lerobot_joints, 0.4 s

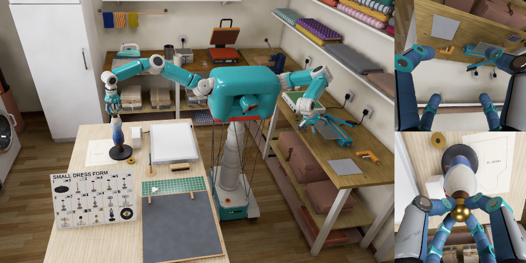R joints 43 126 -80 57 133 -84 84, 132 -812 316, 0 0 -100, -79 -61 0, 17, tips 0 -15 121, 16 0 121, 0 15 122, -15 0 122. L joints 121 40 -110 75 -66 114 -71, 473 261 375, -23 59 -77, -48 -76 -44, 84, tips 0 48 123, 49 0 123, 0 -49 123, -49 0 123. Torso joints 458. Base. Camera 1617 -613 1257, -79 16 -60, 17 98 4
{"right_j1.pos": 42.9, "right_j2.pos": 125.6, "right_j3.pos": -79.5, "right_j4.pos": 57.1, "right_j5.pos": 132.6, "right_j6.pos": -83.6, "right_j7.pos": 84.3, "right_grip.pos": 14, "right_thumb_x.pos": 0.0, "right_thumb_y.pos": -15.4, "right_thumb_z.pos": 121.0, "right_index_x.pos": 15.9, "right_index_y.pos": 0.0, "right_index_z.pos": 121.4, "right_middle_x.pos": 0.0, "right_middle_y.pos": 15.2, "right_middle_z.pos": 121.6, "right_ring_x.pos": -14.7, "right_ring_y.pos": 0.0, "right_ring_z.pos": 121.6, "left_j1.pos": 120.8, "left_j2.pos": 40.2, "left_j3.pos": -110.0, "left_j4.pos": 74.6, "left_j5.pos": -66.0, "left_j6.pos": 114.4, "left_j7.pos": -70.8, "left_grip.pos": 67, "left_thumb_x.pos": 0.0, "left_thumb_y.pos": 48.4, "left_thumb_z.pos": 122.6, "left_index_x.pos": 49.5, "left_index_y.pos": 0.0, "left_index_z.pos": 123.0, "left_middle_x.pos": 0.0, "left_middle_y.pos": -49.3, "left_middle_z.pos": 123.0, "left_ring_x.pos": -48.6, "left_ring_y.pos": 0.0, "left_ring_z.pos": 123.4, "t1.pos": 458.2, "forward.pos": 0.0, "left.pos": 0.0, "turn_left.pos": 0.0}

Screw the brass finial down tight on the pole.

{"right_j1.pos": 42.7, "right_j2.pos": 125.4, "right_j3.pos": -79.3, "right_j4.pos": 56.7, "right_j5.pos": 132.8, "right_j6.pos": -83.8, "right_j7.pos": 87.1, "right_grip.pos": 2, "right_thumb_x.pos": 0.0, "right_thumb_y.pos": 12.6, "right_thumb_z.pos": 99.0, "right_index_x.pos": -23.1, "right_index_y.pos": 0.0, "right_index_z.pos": 85.4, "right_middle_x.pos": 0.0, "right_middle_y.pos": -24.8, "right_middle_z.pos": 84.6, "right_ring_x.pos": 25.3, "right_ring_y.pos": 0.0, "right_ring_z.pos": 84.6, "left_j1.pos": 120.8, "left_j2.pos": 40.2, "left_j3.pos": -110.0, "left_j4.pos": 74.6, "left_j5.pos": -66.0, "left_j6.pos": 114.4, "left_j7.pos": -70.8, "left_grip.pos": 67, "left_thumb_x.pos": 0.0, "left_thumb_y.pos": 48.4, "left_thumb_z.pos": 122.6, "left_index_x.pos": 49.6, "left_index_y.pos": 0.0, "left_index_z.pos": 123.0, "left_middle_x.pos": 0.0, "left_middle_y.pos": -49.6, "left_middle_z.pos": 123.0, "left_ring_x.pos": -48.7, "left_ring_y.pos": 0.0, "left_ring_z.pos": 123.2, "t1.pos": 458.1, "forward.pos": 0.0, "left.pos": 0.0, "turn_left.pos": 0.0}
